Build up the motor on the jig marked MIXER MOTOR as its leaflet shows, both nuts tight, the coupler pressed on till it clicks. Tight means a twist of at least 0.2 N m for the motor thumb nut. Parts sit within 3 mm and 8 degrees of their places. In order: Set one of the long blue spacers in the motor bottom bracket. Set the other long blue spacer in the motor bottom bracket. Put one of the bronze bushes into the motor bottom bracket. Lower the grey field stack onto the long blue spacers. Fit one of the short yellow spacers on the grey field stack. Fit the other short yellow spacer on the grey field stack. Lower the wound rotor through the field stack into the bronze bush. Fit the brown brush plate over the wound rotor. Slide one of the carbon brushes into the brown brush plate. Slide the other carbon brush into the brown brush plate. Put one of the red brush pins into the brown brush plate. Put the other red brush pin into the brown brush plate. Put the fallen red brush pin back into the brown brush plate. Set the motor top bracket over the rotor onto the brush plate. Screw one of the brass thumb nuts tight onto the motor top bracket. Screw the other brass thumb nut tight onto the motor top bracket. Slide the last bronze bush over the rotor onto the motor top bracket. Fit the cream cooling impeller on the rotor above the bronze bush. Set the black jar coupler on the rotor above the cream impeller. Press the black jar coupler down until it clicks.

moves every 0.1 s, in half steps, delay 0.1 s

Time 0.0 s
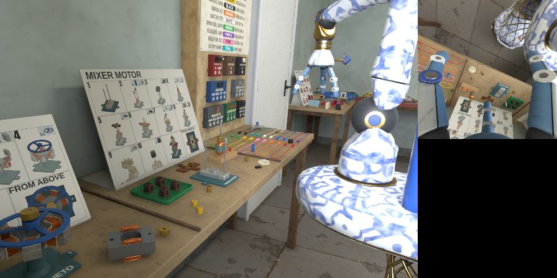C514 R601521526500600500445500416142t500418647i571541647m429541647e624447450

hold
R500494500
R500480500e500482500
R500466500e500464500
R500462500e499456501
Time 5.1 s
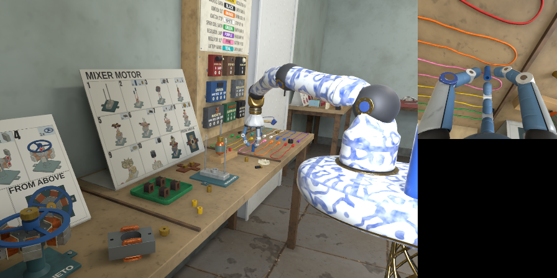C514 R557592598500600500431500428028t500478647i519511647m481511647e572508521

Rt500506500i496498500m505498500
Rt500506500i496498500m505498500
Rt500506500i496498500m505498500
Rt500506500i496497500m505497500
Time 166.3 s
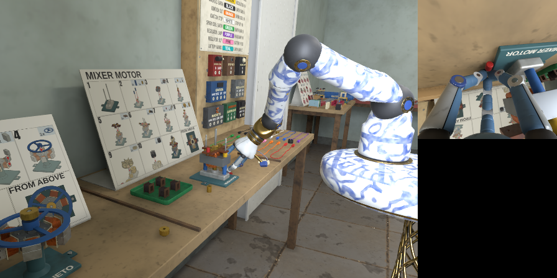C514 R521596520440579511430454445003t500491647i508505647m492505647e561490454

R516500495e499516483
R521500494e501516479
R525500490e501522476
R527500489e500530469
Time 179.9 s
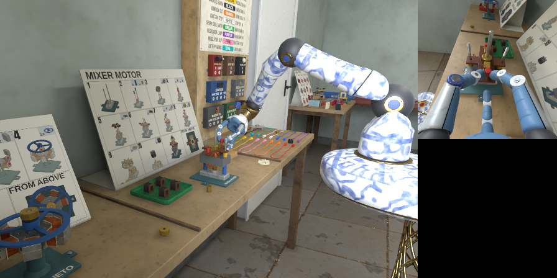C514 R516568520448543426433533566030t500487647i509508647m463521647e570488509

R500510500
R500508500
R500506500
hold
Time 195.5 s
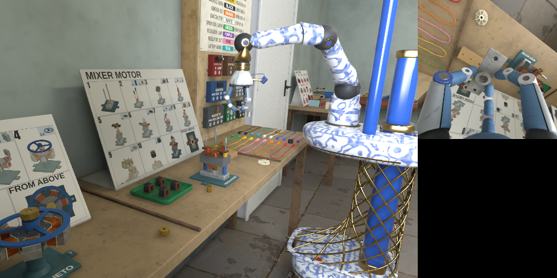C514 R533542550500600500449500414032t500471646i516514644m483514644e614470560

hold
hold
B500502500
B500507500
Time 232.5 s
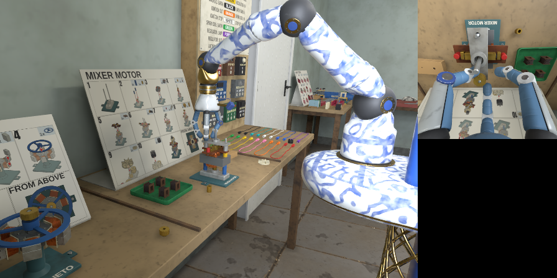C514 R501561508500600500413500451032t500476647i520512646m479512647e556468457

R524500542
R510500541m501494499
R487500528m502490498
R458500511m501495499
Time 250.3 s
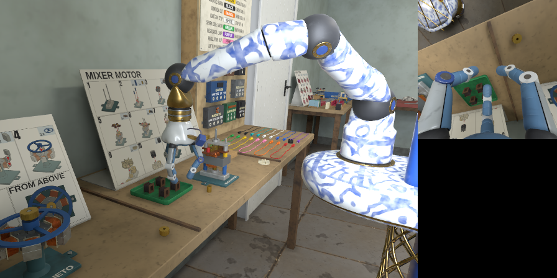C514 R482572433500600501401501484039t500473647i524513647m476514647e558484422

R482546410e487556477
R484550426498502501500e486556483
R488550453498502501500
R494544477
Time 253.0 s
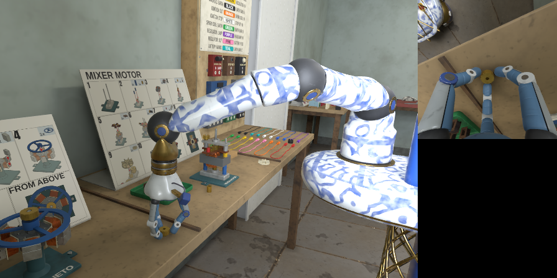C514 R476597412500600500401500488029t500479647i520512647m480512647e552506418

Rt500506500i495498500m504497500
Rt500501500i499500500m504497500
Rt500503499i497498499m503498499
Rt500507497i492494496m508496496
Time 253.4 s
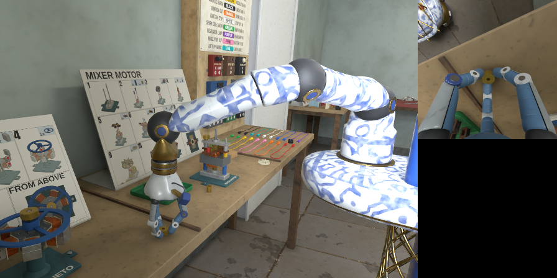C514 R476597412500600500401500488022t500484648i517510647m482510647e552506418

Rt500511494i487492493m512494493
Rt500509496i490494495m509495495
Ri490494495
hold
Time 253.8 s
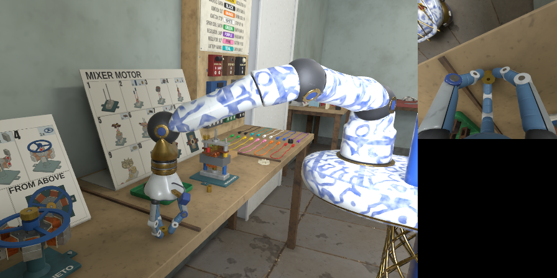C514 R476597412500600500401500488019t500485647i516510647m484510646e552506418

hold
R501472504498502501500
R506446513498506501500
R517434537500510500500e522446495
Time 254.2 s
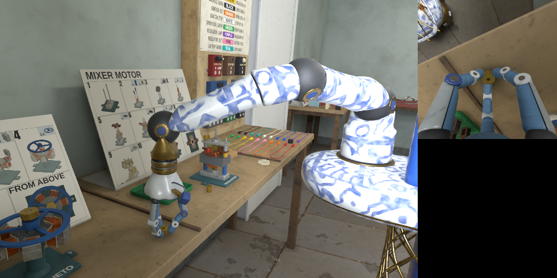C514 R476595413500600500401500488019t500485647i516510647m484510646e552504418

R528436564502516499500
R536442584500518500500t500508496m510494495
R541448593499520498500t500509495i488492493m511493494
R543452596500520497500t500510495i487492493m512492494
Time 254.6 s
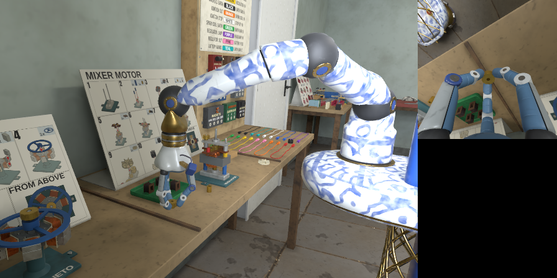C514 R481582424499600499400499498019t500485647i516510647m484510646e558490418

R543454596502518499500t500511495i486491492m513492493e521446519
R543454596502518499500i487492493e519452521
R542454594502520499500e516454526
R542454597500520497500e515456532
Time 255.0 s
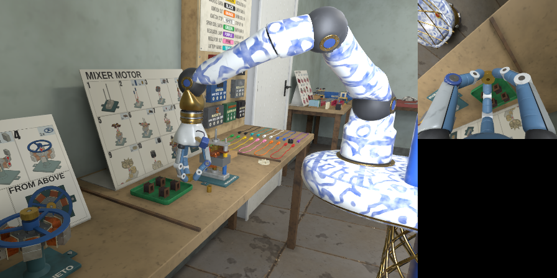C514 R491572444499600499401499512019t500485646i516509646m484509646e563478423

R542454597500518497500e513460533
R542454597502518499500e513462533
R542454597502520499500e512464534
R543454596502520499500e510468535
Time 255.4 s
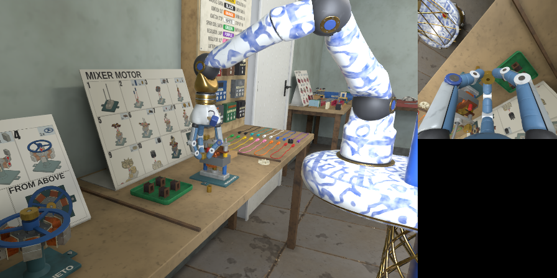C514 R500563465500600499403500526019t500485646i516509646m484509646e566468430

R543454596500520497500e509472537
R542454594499518498500e507476538
R541458596500518500500
R541468593502518499500
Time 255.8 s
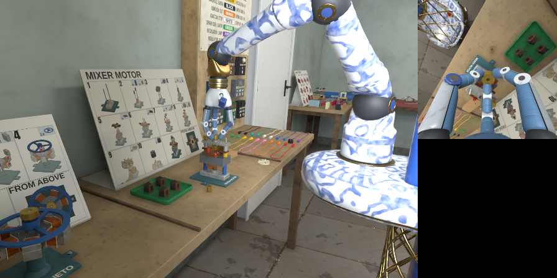C514 R509553485500600498408500539019t500485646i516509646m484509646e568462438

R537484585502518499500
R525512557502512499500
R510532525502506499500
R502526506
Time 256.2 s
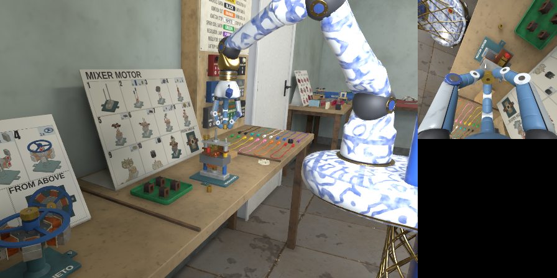C514 R517550501500600498413500550019t500485646i516510646m484509646e568459446

hold
hold
hold
hold
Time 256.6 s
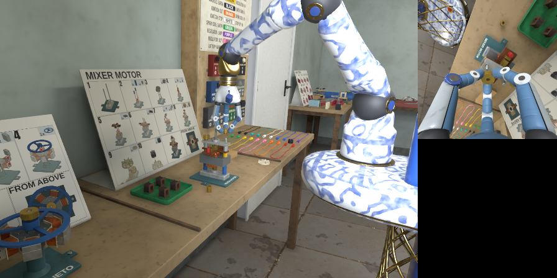C514 R517554502500600499414501551019t500485646i516510646m484509646e566460446

R500500500i488491493m514493493
hold
hold
hold
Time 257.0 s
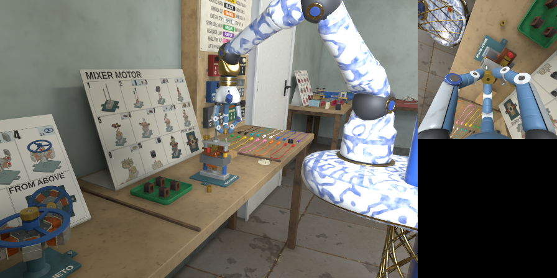C514 R517554502500600499414501551019t500485646i516509646m484510646e566460446

R502502499
R503504498
R503506498
R503508498e495506494
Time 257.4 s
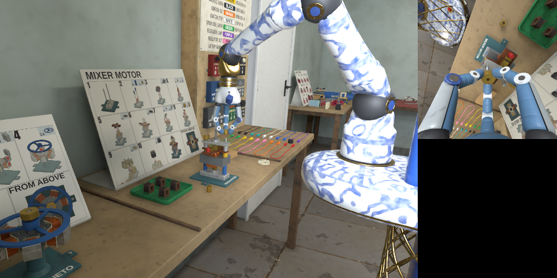C514 R517554502500600499414501551019t500485647i516509646m484510646e566460446

R502510499
R502510499
R500510500
R500510500
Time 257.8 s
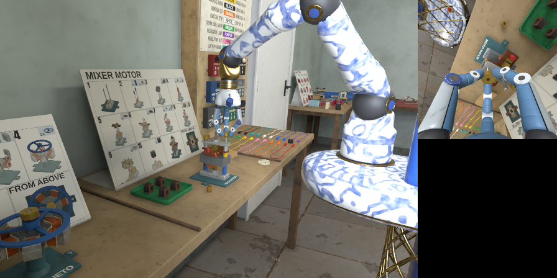C514 R517556502500600499414501551019t500485647i516509646m484510646e566461445

R500510500
R500510500
R500510500
R500510500
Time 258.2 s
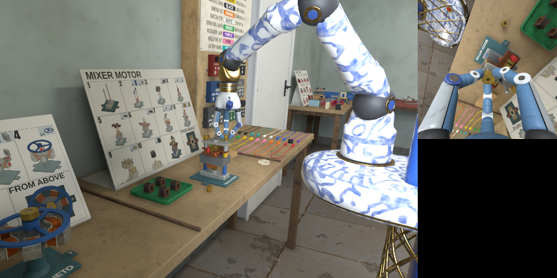C514 R517559502500600499414501551019t500485647i516509646m484510646e565462445

R500508500i487492493m513492493
R500508500
R500510500
R500510500
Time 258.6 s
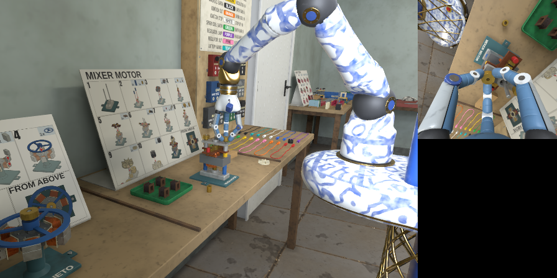C514 R517561502500600499414501551019t500485647i516509646m484510646e564463445

R500508500
R500498500
hold
hold
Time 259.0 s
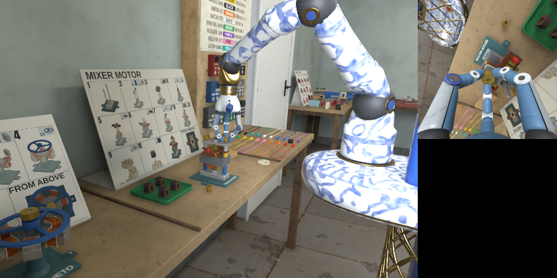C514 R517561502500600499414501551019t500485647i516509646m484509646e564463445

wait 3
R499502498t500506498i494496497m507496497
Rt500499500i499500500m501500500
R500502500i501500500m499500500
Rt500498500i502501500m499501500
Rt500498500i502501500m498501500
Rt500497500i502501500m498501500
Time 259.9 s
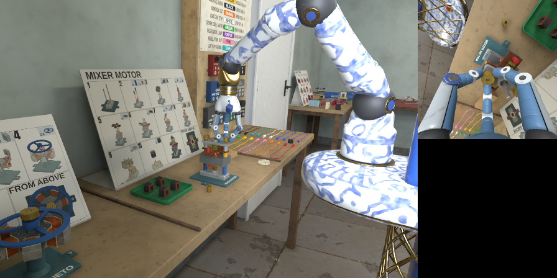C514 R517561502500600499414501551023t500483647i518510646m482510646e564463446

R498498501t500494500i504502500m496503500
R497496505501502502500i502501500m497502500
R492498519m499501500
R487498528
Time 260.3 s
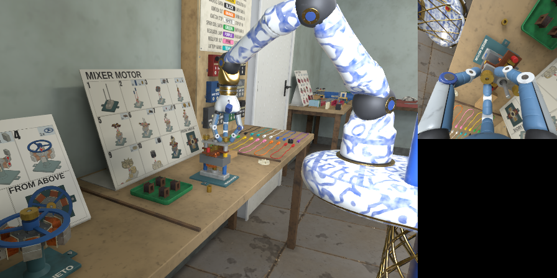C514 R517561502500600500414500551031t500477647i520511646m479513646e564463446

R480500503
R475500472
R483500460t500507497
R503500469t500508497
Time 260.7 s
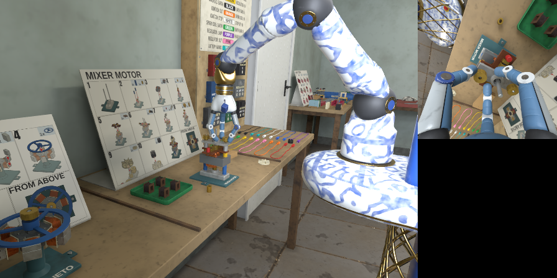C514 R514561503500600500414500551035t500470648i520511646m479512646e562464446

R532498485t500504498e522486483
R549498497t500500501
R543500509m500496500
R526500520t500498501m502489499
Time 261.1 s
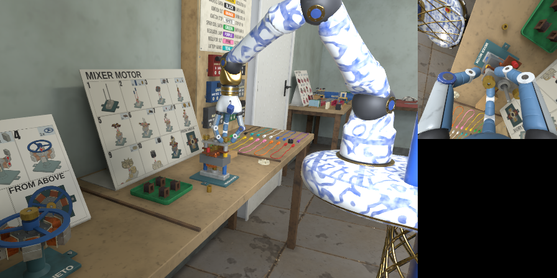C514 R519561499499600500414499551035t500477646i520511646m477520648e566462443

R499500534t500499500
R480500542i500501500m501497499
R471500534i497502500m500500499
R472502512i493501499m500501500
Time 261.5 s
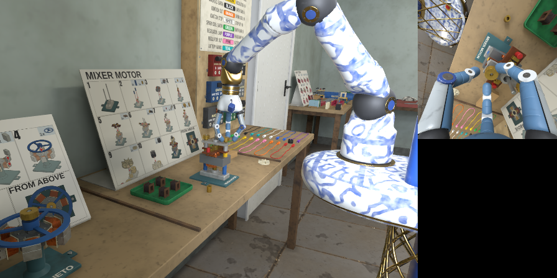C514 R518561505499600500414500551034t500476647i527511647m480511646e564462447

R471500482i495501499
R472500461i498501500
R483500457t500505499
R502500468t500507498e511496476
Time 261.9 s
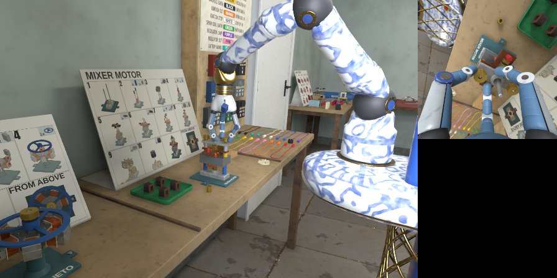C514 R514561503500600500414500551035t500470648i520512646m479512647e562464447

R532500485
R547500495t500501500
R545500508m500496499
R528500519m501489499
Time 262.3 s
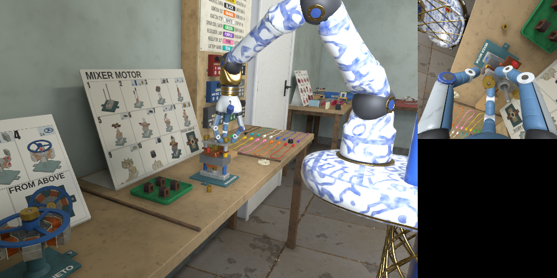C514 R519561499499600500414499551036t500477647i521512647m477520648e566461443

R499500534t500499500m503492498
R478500543m501497500
R472500535i496502499m500501500
R470500514i493501498
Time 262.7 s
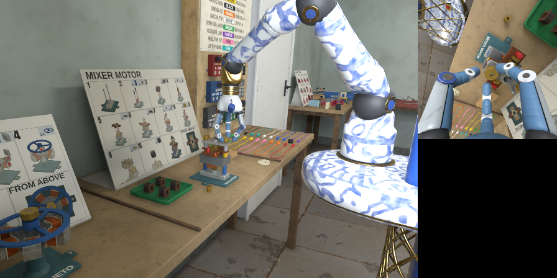C514 R519561504499600499414500551034t500476647i527510648m480510646e564462447

R471500482i496500499e489516486
R473500460
R483500457t500505499
R502502468t500507498i501500500
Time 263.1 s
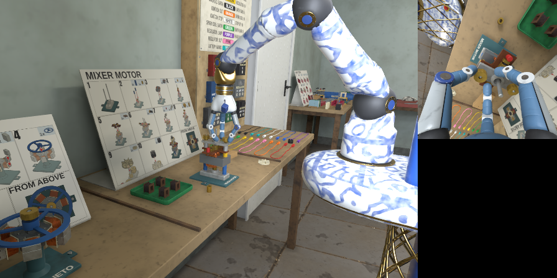C514 R514561503500600500414500551035t500470648i520512646m479512647e561465446

R532500485
R546498497t500501500
R543500509t500499500m500495499
R528500519m503492498
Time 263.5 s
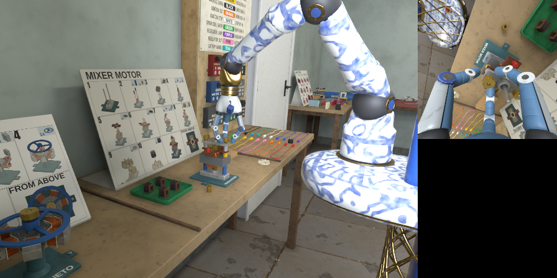C514 R519561499499600500414499551035t500477646i521512646m477520648e566461444

R499500534m503493498
R480500542m501498500
R471500534i496502500e470524517
R470500514i493501499
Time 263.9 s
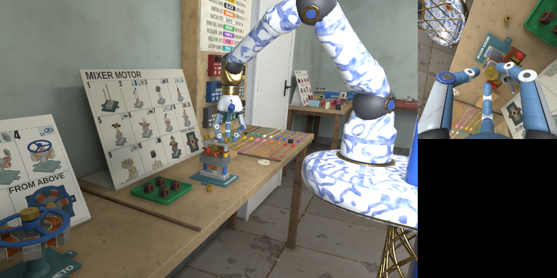C514 R518561505499600499414500551035t500476646i527510647m480511646e564461447

R471500482i495501499
R473500460i498501500
R483500457t500505499
R502500468t500507498
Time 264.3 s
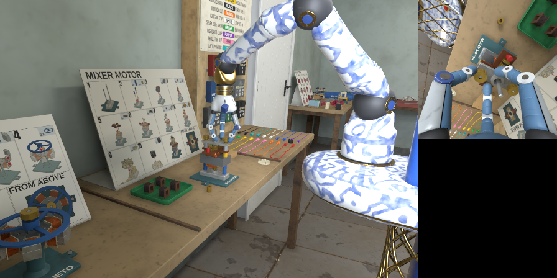C514 R513561501500600500414500551034t500472647i520512646m480512647e562465446

R532500485500500500500t500504499
R547500498t500501500
R543500509m500496500e516486500
R527500517m502492499e502496506
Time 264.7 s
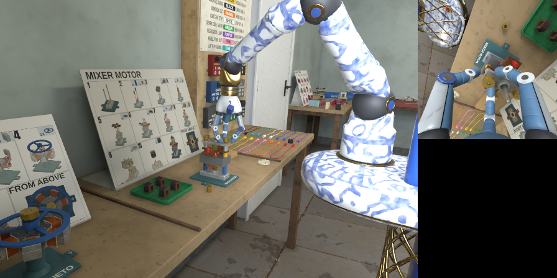C514 R519561499499600500414499551035t500477646i521512647m478520648e566461444

R499500534t500499500m502493498e484508518
R481500543m500497499e472518525
R472500535i496502499m499499500
R470502514i493501498
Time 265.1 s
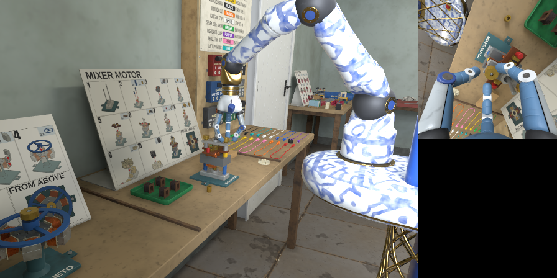C514 R518561505500600500414500551035t500476646i527511648m480511646e564462447

R471500482i495500498
R473498460i498501500
R483500457t500505499i500502501
R502502468t500507498
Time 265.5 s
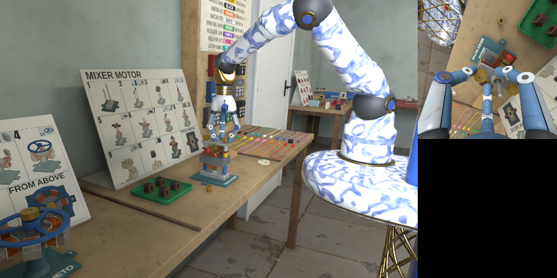C514 R513561501500600500414500551034t500472648i520512646m479512647e562465446

R532500485t500504499i501500500
R549498497t500501500
R543500509t500499500m500496499e516486500
R525500518m502490498e499496506
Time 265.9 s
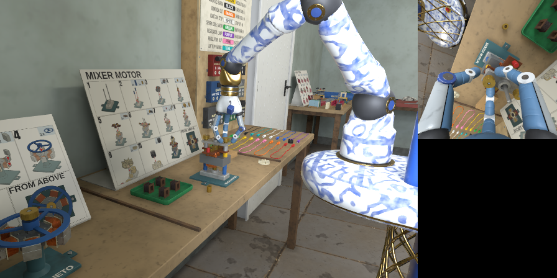C514 R519561499499600500414499551035t500477646i521512646m477519648e566461444

R499500534t500499500e484508518
R481500543m501498500e473518527
R472500535i496502500e472520520
R470500514i493501499
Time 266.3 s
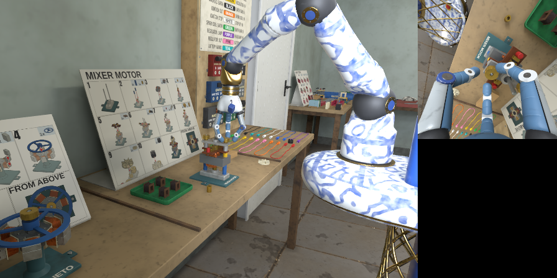C514 R518561505500600500414500551035t500476646i527511647m480511646e564462447

R471500482i495501499
R473500460i498501500
R482500455t500505499
R502502468t500507498
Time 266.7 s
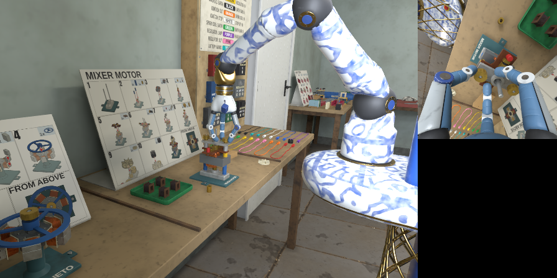C514 R513561501500600500414500551034t500472648i520512646m480512647e561465446

R532500485t500504499m500501500
R549498497t500501500
R543500509t500499500i501500500m500496499e517486499
R526500520m501490499
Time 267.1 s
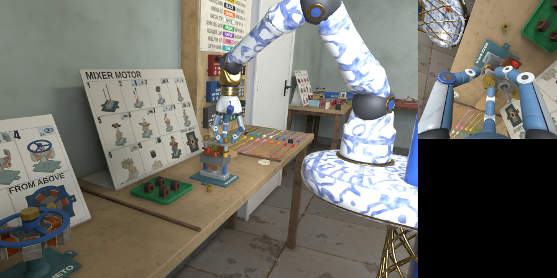C514 R519561499499600500414499551035t500477646i520512647m478520648e566461444

R499500534t500499500m502492498
R484500544m500497500
R483500534i496502499m500499500
Ri492501498m500501500
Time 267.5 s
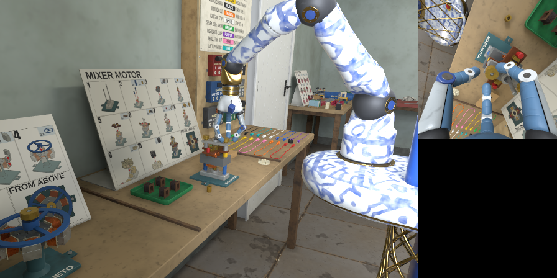C514 R519561505500600500414500551036t500476646i528511648m479511646e564462447

R501500504i491500498
Ri493499499m500501500
R498500501i494499499
R487498500
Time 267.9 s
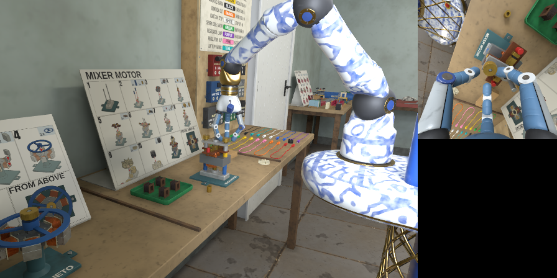C514 R518562507500600500414500551032t500476646i520514647m479512646e563463448

R476498496i497498499
R471500480i500499500
R473500463i501502501
R483502457t500505499i503502501
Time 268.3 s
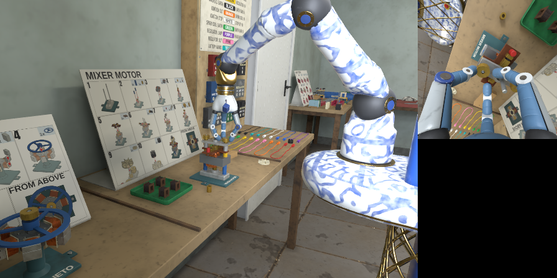C514 R515561505500600500414500551032t500471647i517510645m479512646e561464448

R502502468t500508498i503501501e512496477
R530500483t500504499e520486484
R547498495t500501500e527478492
R543500509t500499500
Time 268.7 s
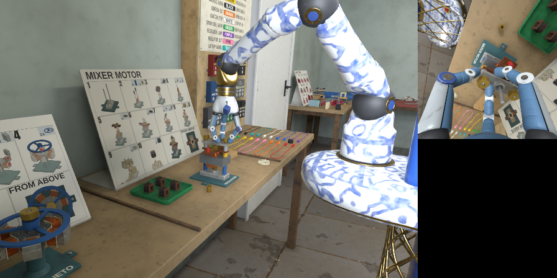C514 R516561499499600500414499551033t500477646i520512647m479520647e564463444

R526500520m503492499
R500500536t500499500m503493498
R481500543m501498500
R471500534i496502499
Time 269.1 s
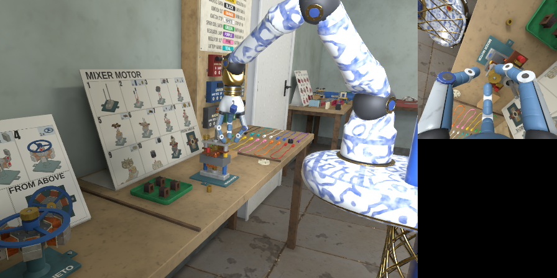C514 R520561503500600500414500551034t500476646i527509648m480512646e565461446

R470502514
R471500482i495501499
R472500461i498502500
R482500455t500505499i500502500e506504472
